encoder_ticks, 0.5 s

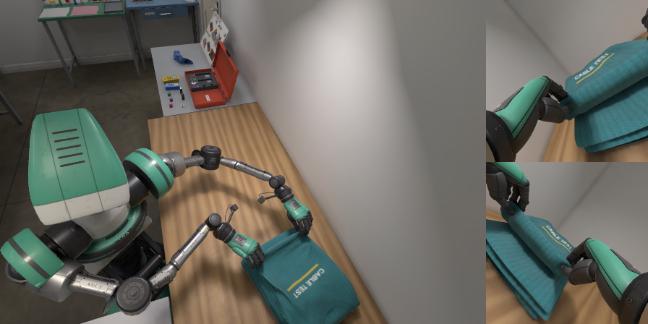R joints 85 -18 -93 73 8 -86 91, 527 253 112, 50 4 -86, 86 7 50, 1, tips 18 45 122, 15 62 126, 3 58 125, -12 53 121, -28 55 110. L joints 19 64 0 87 100 -38 -41, 606 446 113, 48 -17 -86, -80 32 -50, 1, tips 17 -44 122, 19 -61 126, 5 -60 126, -12 -54 122, -28 -55 109. Torso joints 204. Base. Camera 687 -132 1100, -36 56 -74, 82 58 4
3013,1847,995,2880,2141,1066,3079,1,18,45,122,15,62,126,3,58,125,-12,53,121,-28,55,110,2267,2778,2045,3038,3185,1616,1587,1,17,-44,122,19,-61,126,5,-60,126,-12,-54,122,-28,-55,109,204,0,0,2048

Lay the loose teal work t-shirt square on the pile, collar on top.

2996,1819,1012,2859,2170,1042,3063,0,20,73,106,20,38,116,4,49,120,-12,52,121,-28,55,110,2246,2824,2038,3041,3202,1587,1597,0,20,-72,106,20,-39,116,4,-49,120,-12,-52,121,-28,-55,109,203,0,0,2048
